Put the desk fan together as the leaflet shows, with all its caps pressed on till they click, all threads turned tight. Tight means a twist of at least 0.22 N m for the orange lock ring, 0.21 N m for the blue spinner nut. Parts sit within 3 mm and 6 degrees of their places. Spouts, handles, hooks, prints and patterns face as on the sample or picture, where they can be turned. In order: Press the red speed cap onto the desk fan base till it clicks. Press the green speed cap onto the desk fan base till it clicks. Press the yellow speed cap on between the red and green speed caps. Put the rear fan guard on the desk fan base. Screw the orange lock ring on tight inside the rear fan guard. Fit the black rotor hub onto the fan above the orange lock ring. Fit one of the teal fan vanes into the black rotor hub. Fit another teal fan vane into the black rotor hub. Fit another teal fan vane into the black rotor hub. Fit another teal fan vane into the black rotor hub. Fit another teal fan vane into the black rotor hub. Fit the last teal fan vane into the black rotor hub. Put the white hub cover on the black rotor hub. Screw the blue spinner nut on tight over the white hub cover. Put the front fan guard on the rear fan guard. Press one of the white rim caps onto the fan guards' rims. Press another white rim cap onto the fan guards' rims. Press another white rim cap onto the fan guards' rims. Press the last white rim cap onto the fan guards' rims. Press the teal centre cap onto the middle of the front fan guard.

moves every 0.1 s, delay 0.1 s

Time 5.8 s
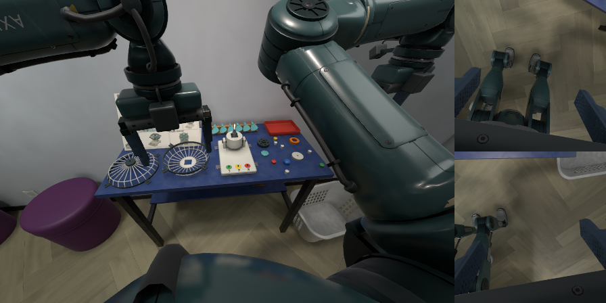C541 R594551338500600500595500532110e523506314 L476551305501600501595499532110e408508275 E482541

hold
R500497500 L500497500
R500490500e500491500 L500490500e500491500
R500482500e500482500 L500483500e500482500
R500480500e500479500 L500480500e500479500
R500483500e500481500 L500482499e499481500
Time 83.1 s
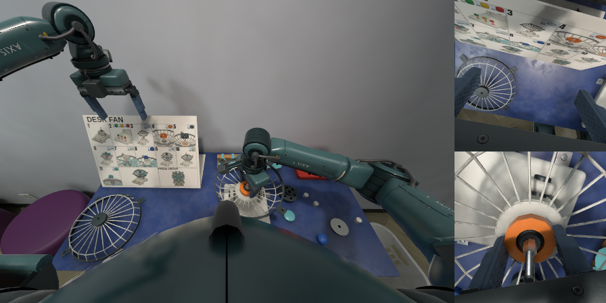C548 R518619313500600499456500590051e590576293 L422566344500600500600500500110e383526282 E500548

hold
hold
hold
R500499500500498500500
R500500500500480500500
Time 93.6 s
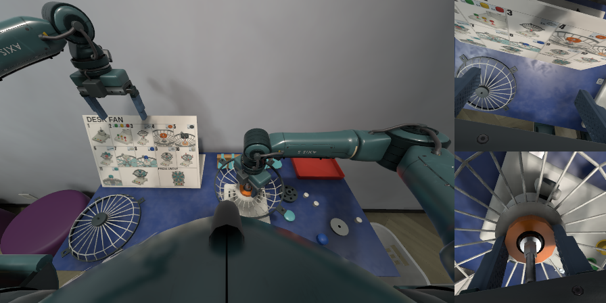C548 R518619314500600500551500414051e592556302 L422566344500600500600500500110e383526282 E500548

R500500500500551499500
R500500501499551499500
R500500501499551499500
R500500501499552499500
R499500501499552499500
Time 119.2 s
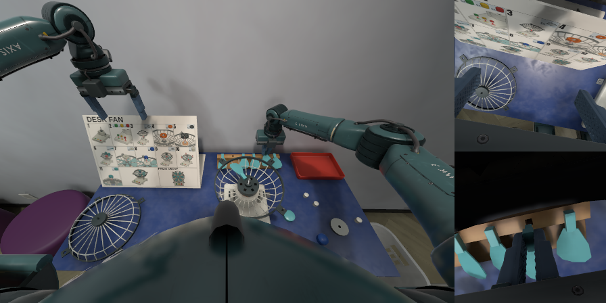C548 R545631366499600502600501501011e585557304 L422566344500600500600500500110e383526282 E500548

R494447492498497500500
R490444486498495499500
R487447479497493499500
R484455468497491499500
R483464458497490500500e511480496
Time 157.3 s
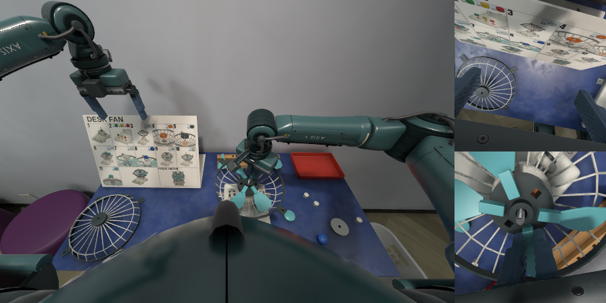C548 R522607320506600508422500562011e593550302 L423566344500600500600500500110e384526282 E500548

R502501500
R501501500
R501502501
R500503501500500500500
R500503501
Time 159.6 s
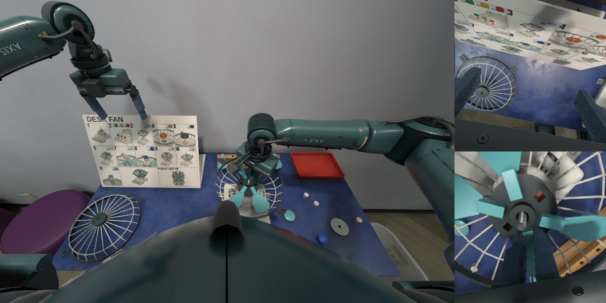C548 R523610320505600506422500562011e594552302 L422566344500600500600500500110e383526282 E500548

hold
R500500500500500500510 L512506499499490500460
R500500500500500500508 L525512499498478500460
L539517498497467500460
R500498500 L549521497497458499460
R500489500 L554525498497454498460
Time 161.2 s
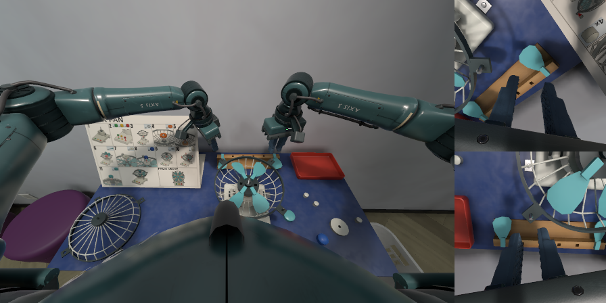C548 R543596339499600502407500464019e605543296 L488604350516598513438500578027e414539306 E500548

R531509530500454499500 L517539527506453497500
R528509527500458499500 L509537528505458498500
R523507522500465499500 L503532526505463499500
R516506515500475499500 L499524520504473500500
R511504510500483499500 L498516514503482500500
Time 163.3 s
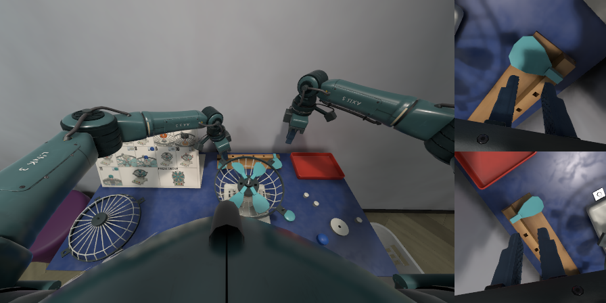C548 R560601356499600500467500406019e605544295 L497627358518598506467500594027e432553309 E500548

L498502502500550504500
L497502503501550504500
L497503504502550505500
L497504506503549505500
L497504509505549504500
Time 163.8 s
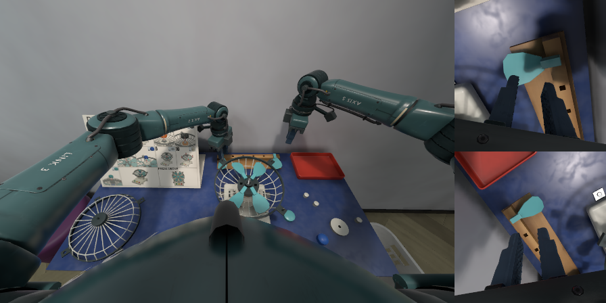C548 R560601356499600500467500406019e605544295 L496628359508599494557501582027e443554310 E500548

L497505511506547503500
L497506512506541503500
L498506511505534502500
L500508509504524501500
L500512506503513500500
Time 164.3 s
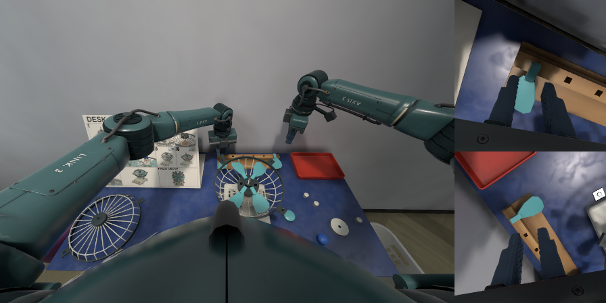C548 R560601356499600500467500406019e605544295 L494631365499600501599501515027e449555309 E500548

L500516502501506500500
L500516501
L500510500
L500503500
hold
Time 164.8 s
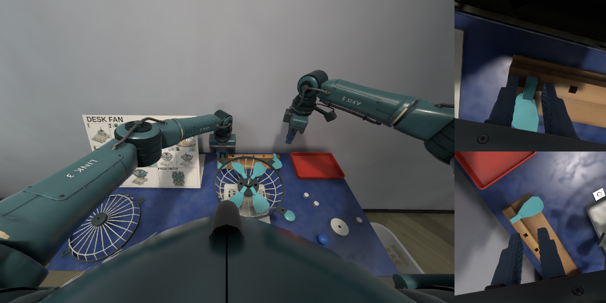C548 R560601356499600500467500406019e605544295 L494638367499600504600501502027e452559308 E500548

hold
L500500500500500500472
hold
hold
hold
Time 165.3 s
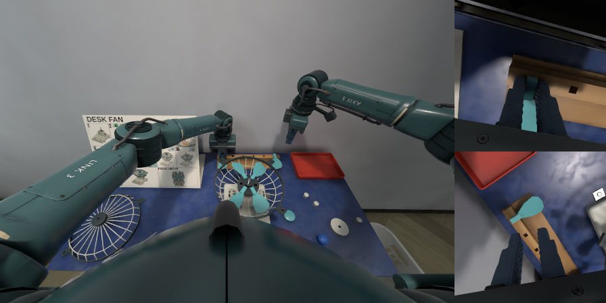C548 R560601356499600500467500406019e605544295 L494638367499600504600501502011e452559308 E500548

hold
hold
L500498500
L500489499
L500478498
L500468497500498500500
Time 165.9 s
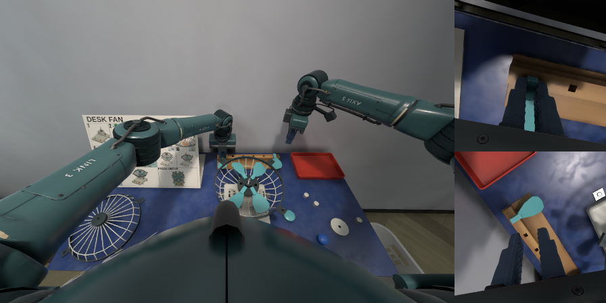C548 R560601356499600500467500406019e605544295 L494636366499600504600501502011e451558308 E500548

L502461495500496500500
L507451493499490500500
L513444489498482500500
L519444481497474500500
L523448471497468499500
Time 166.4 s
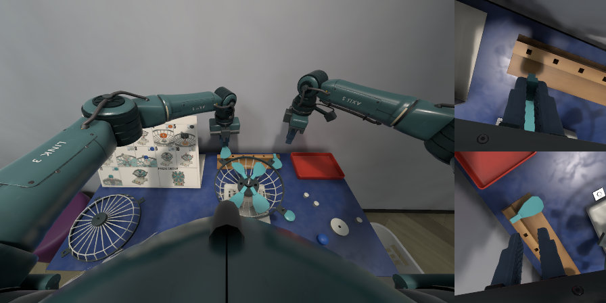C548 R560601356499600500467500406019e605544295 L498612363498600503598501518011e444544311 E500548

L526458460498464499500
L527469452498462499500e499479500
L528479446498461499500e500483499
L529487443498461498500e503487499
L529497442498462497500
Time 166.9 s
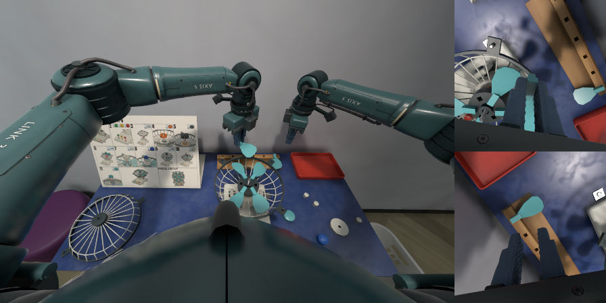C548 R560601356499600500467500406019e605544295 L512591340500600499566501575011e443531311 E500548

L528506444498464497500
L522518455499471497500
L515526469499480498500
L508526484499489498500
L503521495
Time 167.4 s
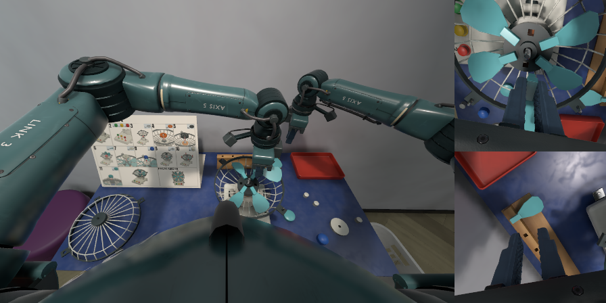C548 R560601356499600500467500406019e605544295 L525596314506600498513501599011e448531311 E500548

L500512500
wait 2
L500500500
hold
L499501500500500501500
L499503501499500501500
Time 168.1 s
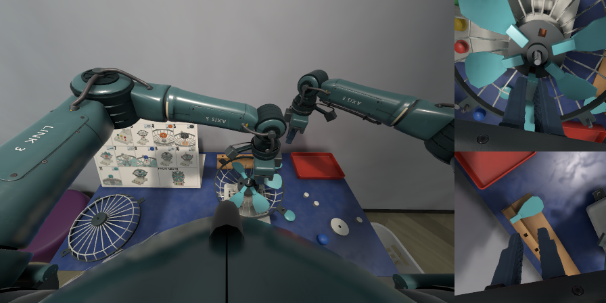C548 R560601356499600500467500406019e605544295 L526602312507600498510501599011e448534311 E500548

L499504501
L499505500
L500506500
L500506500
L500505500
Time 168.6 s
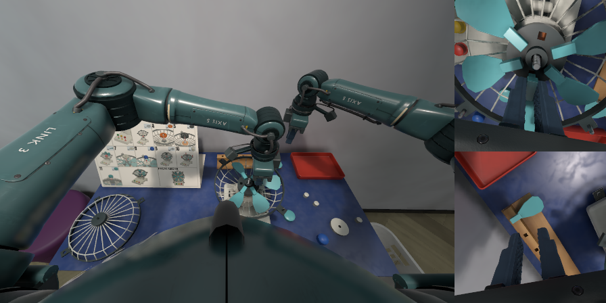C548 R560601356499600500467500406019e605544295 L525604313506600497510502599011e449536311 E500548

L500505500
L500506500
L500506500
L500506500
L500505500
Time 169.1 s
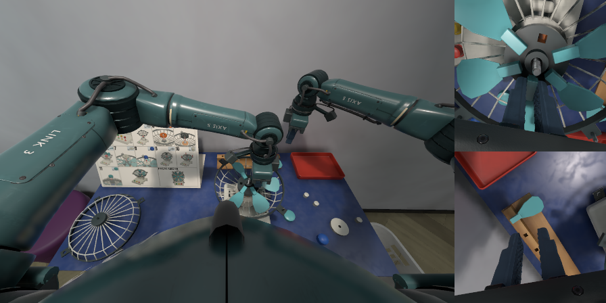C548 R560601356499600500467500406019e605544295 L525608313506600497510502599011e449537311 E500548

L500505500
hold
L500501500
hold
hold
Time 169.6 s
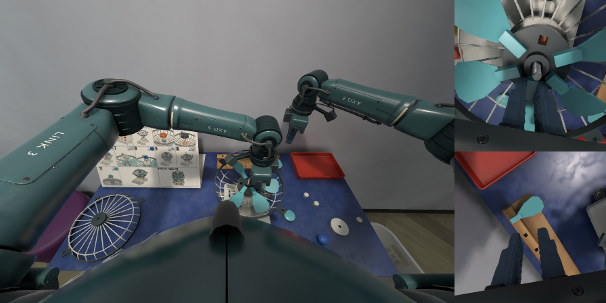C548 R560601356499600500467500406019e605544295 L525610313506600497510502599011e449538311 E500548

L500501501500496500500
L500501502500492500500
L500501502500491500500
L500501502500492500500
L500501502500495500500
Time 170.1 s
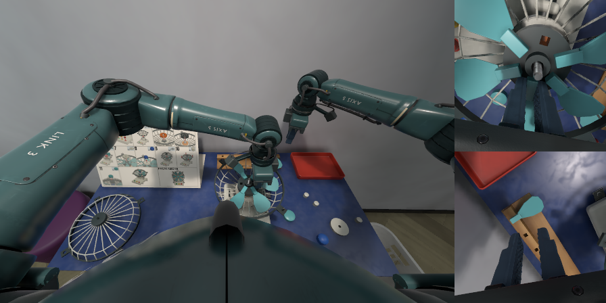C548 R560601356499600500467500406019e605544295 L525610313506600498500502600011e449538311 E500548

hold
hold
R499505501500491499509 L500501500500500500510
R499510503500480498500 L500500500500500500508
R498515504500469498500
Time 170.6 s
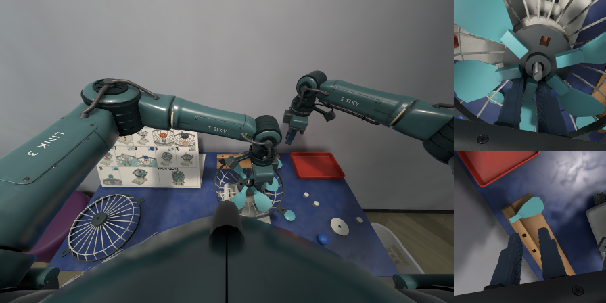C548 R560603356501600500477500403025e605544296 L525610314506600498497502600020e449539311 E500548

R498518505500460498500e493502505 L500498500
R498520506500456498500 L500488500
R497520506501454498500 L498476500500501500500
R497521505501454498500 L487470499500504501500
R497521506502454498500 L473468497500509501500
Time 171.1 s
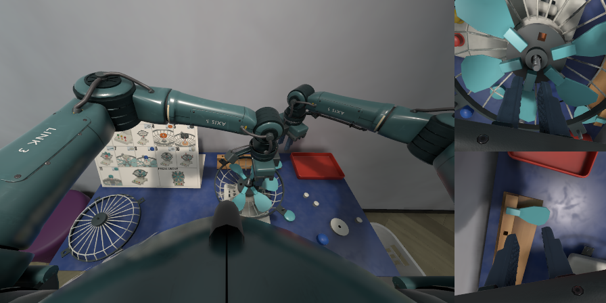C548 R558613359504600503553500415028e601547298 L524603313506600498498502600019e448536311 E500548

R497522508502454498500 L457475495500514501500
R497521510502455499500 L445483493500518502500
R498518513503460500500 L440491492500519502500
R498515513503466500500 L439496492500519501500
R499512511502475499500 L438500492500519501500e441497479
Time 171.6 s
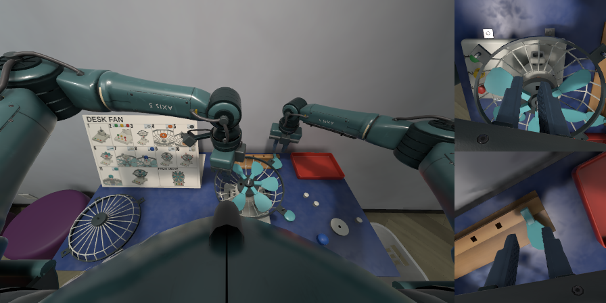C548 R557624364501600510598501480028e598551299 L497592310503600498528501596019e425528309 E500548

R499508508501484499500 L438503492500519501500e444499474
R500503504500492500500 L438505492500519501500e445501468
L438505492500520501500
L439506492500520501500
L439507493500519501500
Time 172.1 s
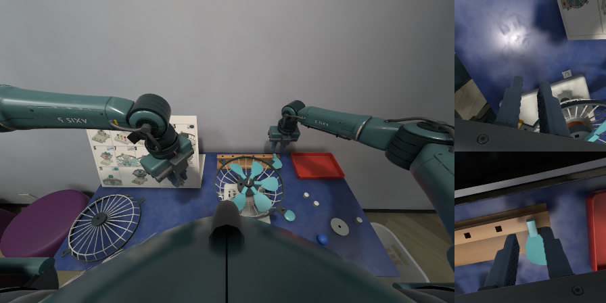C548 R557627367500599510600500501028e596553300 L463594305502600499561500579019e393528292 E500548

R500500500 L438507492500518501500
L439507492500519501500
L440508492500519501500
L441508493501519501500
L447507494501517500500
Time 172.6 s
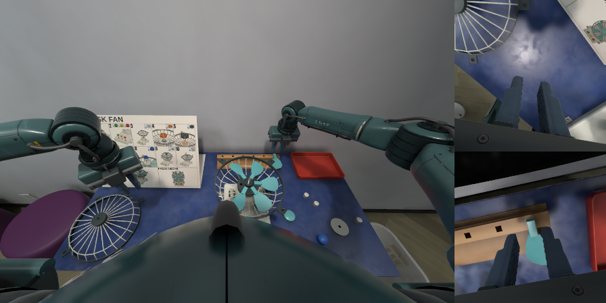C548 R557627367500599510600500501028e596553300 L430598301500600499585500553019e371534261 E500548

L455506495500514500500
L467504497500510501500
L478502498500507501500
L489501499
hold
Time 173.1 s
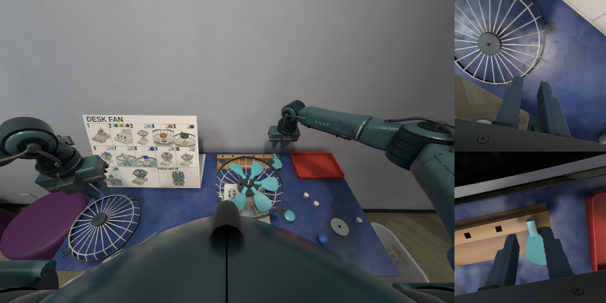C548 R557627367500599510600500501028e596553300 L410600299500600500594500535019e366537239 E500548

hold
hold
hold
R500508500501500500500
R501517499502500501500
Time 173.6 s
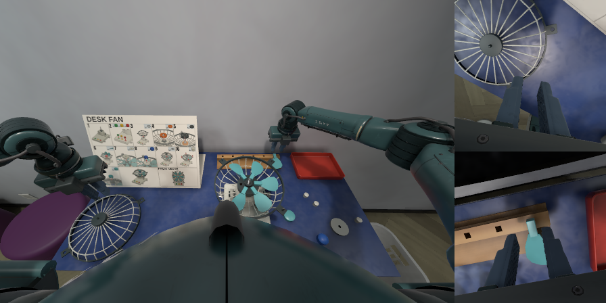C548 R557627367500599511600500501028e596553300 L410600299500600500594500535019e366538239 E500548

R501521498
R501520499
R500517500
R500514500
hold
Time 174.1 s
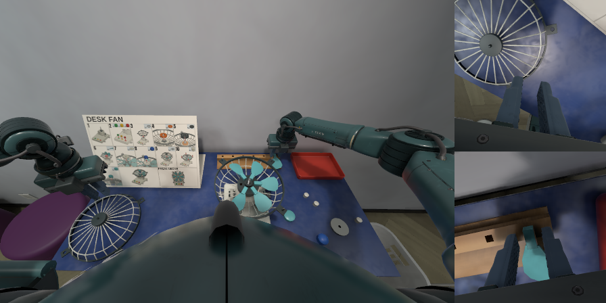C548 R557638367499599512600501501028e595558299 L410600299500600500594500535019e366538239 E500548

hold
R500500500
hold
R500500500500500500472
hold
hold
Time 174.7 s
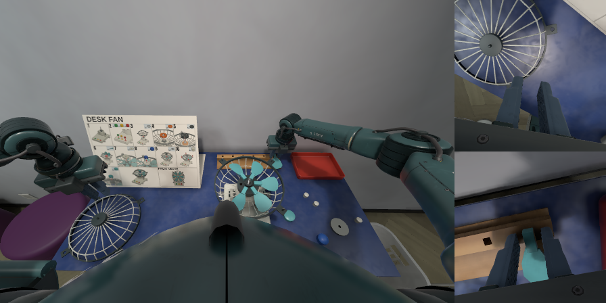C548 R557639367499599512600501501022e594559299 L410600299500600500594500535019e366538239 E500548

hold
hold
hold
R500498500
R500490499
R500480498
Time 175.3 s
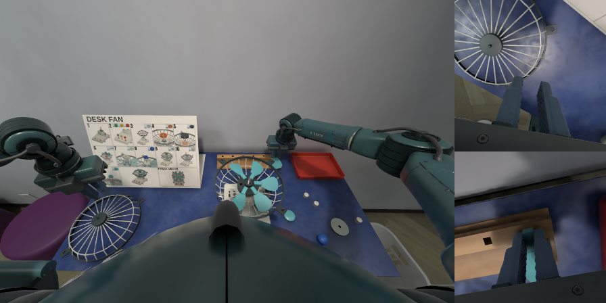C548 R557639367499599512600501501011e594559299 L410600299500600500594500535019e366538239 E500548

R499473497500501500500
R497467497500504500500
R489458495499512500500
R480452493498521500500
R472452487497528500500
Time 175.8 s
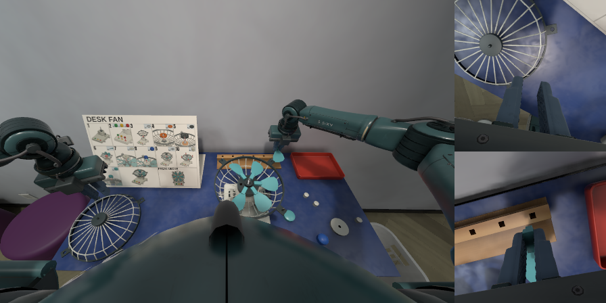C548 R555622365500599512600501492011e598551299 L410600299500600500594500535019e366538239 E500548

R467456479497533501500
R465464470497535501500e494482505
R464470463498535501500 L500500500
R464476459498534501500
R463481456498534502500
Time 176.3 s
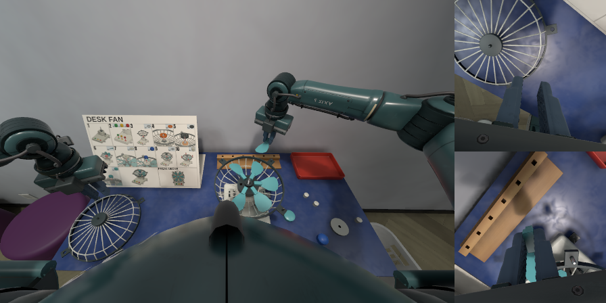C548 R537600352504600507577501436011e595541303 L410600299500600500594500535019e366538239 E500548

R464487454498534502500
R464491452498533502500
R466498451499532502500
R470506452499531502500
R478516463499524502500
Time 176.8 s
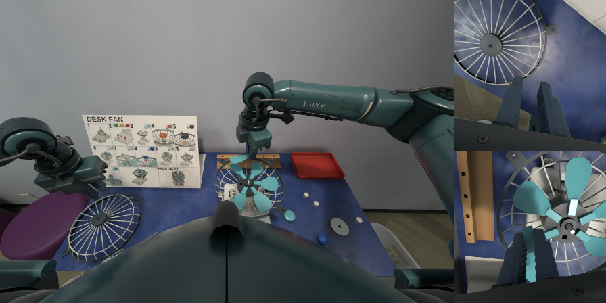C548 R517593326504600502525501403011e588540306 L410600299500600500594500535019e366538239 E500548

R486524475499516502500
R493524488499509501500
R498519497
R500511500
hold
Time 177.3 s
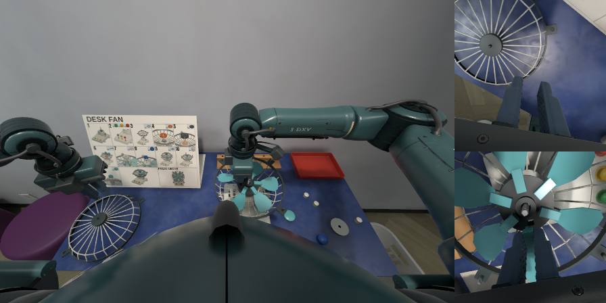C548 R510604314502600500498500400011e584547307 L410600299500600500594500535019e366538239 E500548

hold
hold
R500500501501499501500
R500501500501499502500
R500503499501499502500
R500505499
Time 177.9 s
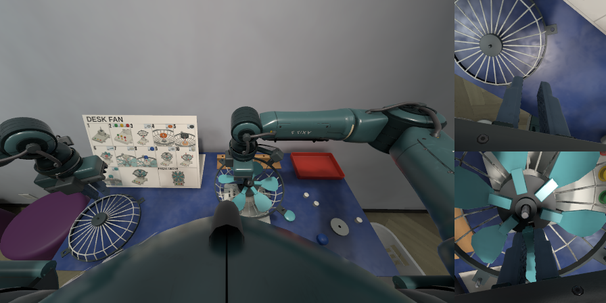C548 R510605314500600501499501400011e585547306 L410600299500600500594500535019e366538239 E500548

R500506500
R500506500
R500506500
R500505500
R500505500
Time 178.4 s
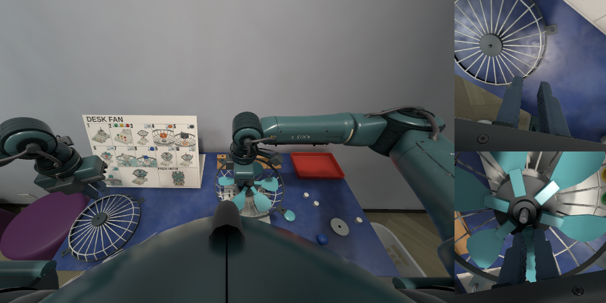C548 R510608313499600502500502400011e586549306 L410600299500600500594500535019e366538239 E500548

R500506500
R500506500
hold
R500501500
hold
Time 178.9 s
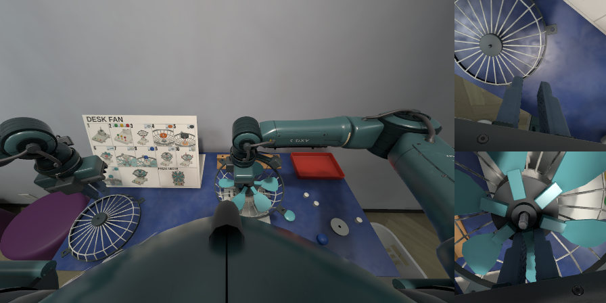C548 R510610313499600502500502400011e586550306 L410600299500600500594500535019e366538239 E500548

hold
R500500500500500500510
R500500500500500500508
hold
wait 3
R500496500
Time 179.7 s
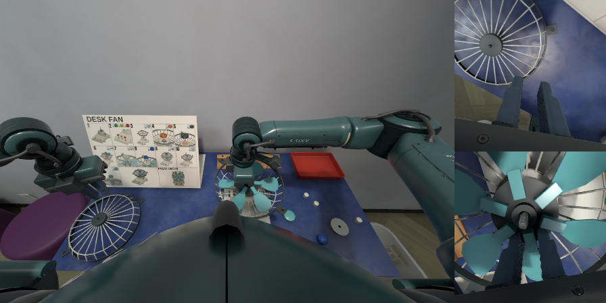C548 R510610313499600502500502400019e586550306 L410600299500600500594500535019e366538239 E500548

R500485500
R504475499
R514470496
R528472493
R544483489
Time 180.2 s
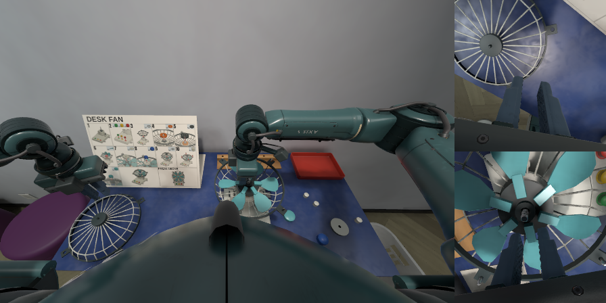C548 R513601313499600502500502400019e589546305 L410600299500600500594500535019e366538239 E500548

R554496486499500500500e550491469
R558506484e552497460
R557514484e551503453
R556520485e544504449
R555523485
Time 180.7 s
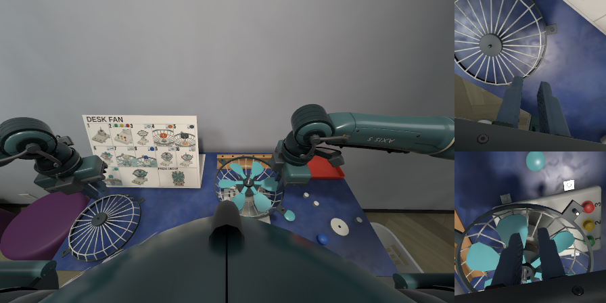C548 R542600305499600501500501400019e615543286 L410600299500600500594500535019e366538239 E500548

R553525485
R552527485
R551530486
R551532486
R550532486
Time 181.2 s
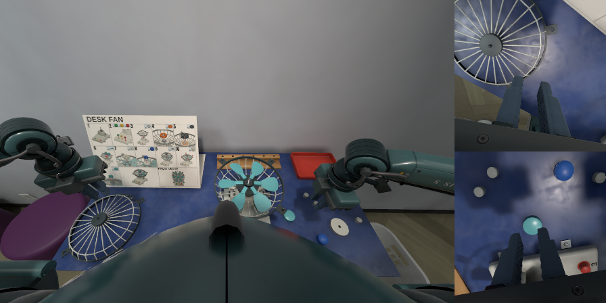C548 R571614297499600501500501400019e632543255 L410600299500600500594500535019e366538239 E500548

R548532487
R542529488
R534524490
R524517493
R515510496
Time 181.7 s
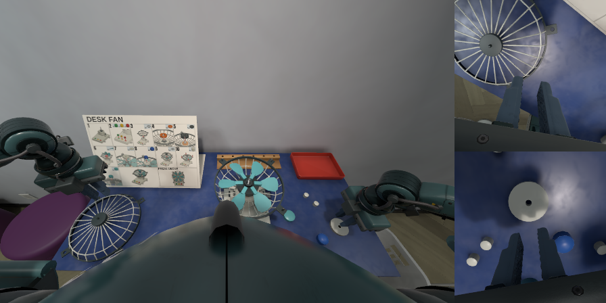C548 R596631290500600501500501400019e635539237 L410600299500600500594500535019e366538239 E500548

R507505498
hold
hold
R500503501499501500540
R501506501499500500540
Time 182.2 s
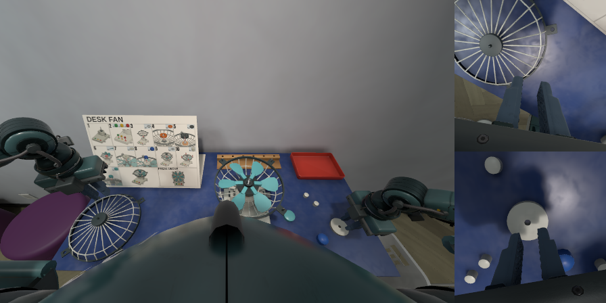C548 R600634289500600501500501400019e635538236 L410601299500600500594500535019e366538239 E500548

R501509501499500500540
R501511502500500500540
R501512502500500500533
R501511501
R500511501
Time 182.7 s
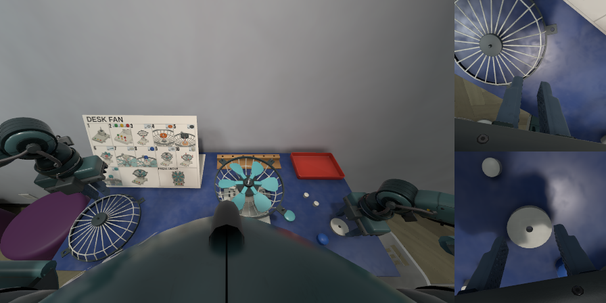C548 R601639290500600500500500400059e635540239 L410600299500600500594500535019e366538239 E500548

R501511500
R500510500
R500508500
R500506500
R500505500
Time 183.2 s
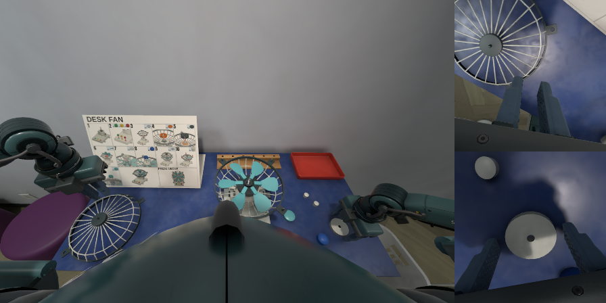C548 R601645290500600500500500400074e635543242 L410600299500600500594500535019e366538239 E500548

hold
hold
hold
R500500500500500500460
R500500500500500500460
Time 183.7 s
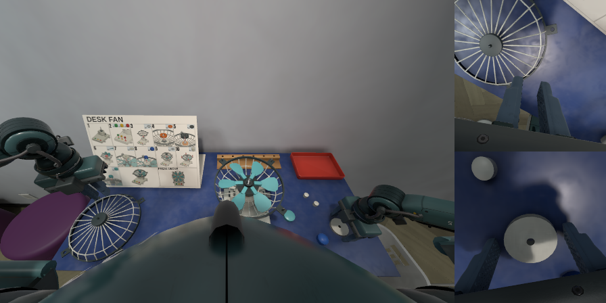C548 R601646290500600500500500400074e635543243 L410601299500600500594500535019e366538239 E500548

R500500500500500500460
R500500500500500500460
R500500500500500500490
R500500500500500500490
R499493500500500500490
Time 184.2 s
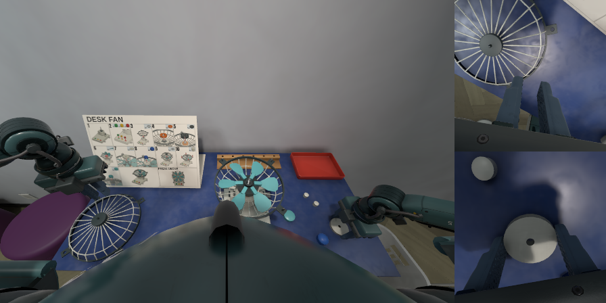C548 R601646290500600500500500400057e635543243 L410601299500600500594500535019e366538239 E500548

R498480501
R491467503
R478458506
R466456509
R458459512 L500500500500501500500
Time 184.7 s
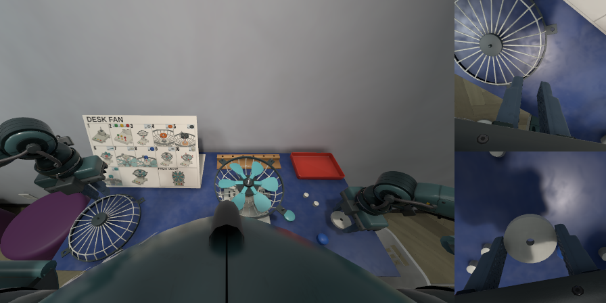C548 R594630292500600500500500400057e635540239 L410600299500600500594500535019e366538239 E500548

R453462513
R451464514e492505542
R450467514e487502550
R449469515
R448471515
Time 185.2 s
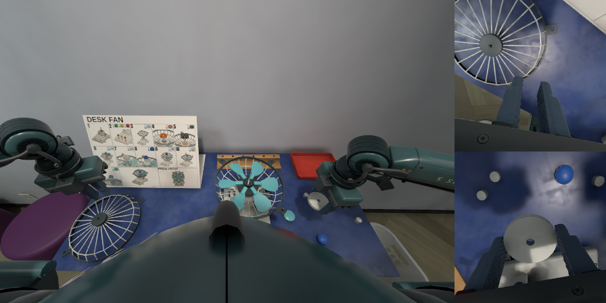C548 R567610299500600500500500400057e632543258 L410601299500600500594500534019e366538239 E500548

R447472515
R446475516500501500500
R445477516e458493553
R445481516e453490548
R446486516
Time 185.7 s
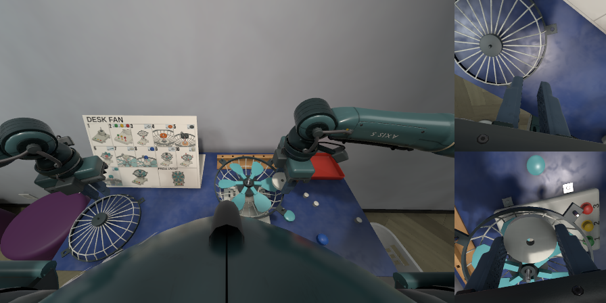C548 R537595308500600500498500400057e613542288 L410601299500600500594500534019e366538239 E500548

R453496514
R465508510
R479517506
R492520502
R499515500
